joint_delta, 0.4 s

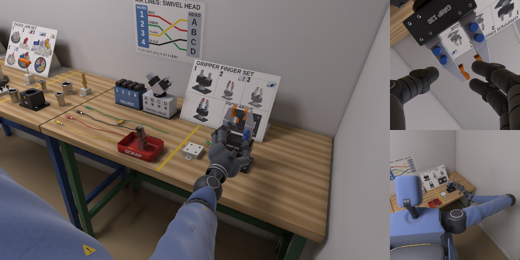R joints 69 68 -110 110 39 -6 15, 845 -314 178, 87 50 2, -41 70 59, 48, tips 0 -36 177, 15 34 178, -15 34 178. Torso joints 792. Base. Camera 280 -813 673, 51 67 -54, 81 -58 5

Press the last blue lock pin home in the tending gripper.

R512567501562482511491508t500496500i500504500m500504500 B500500500
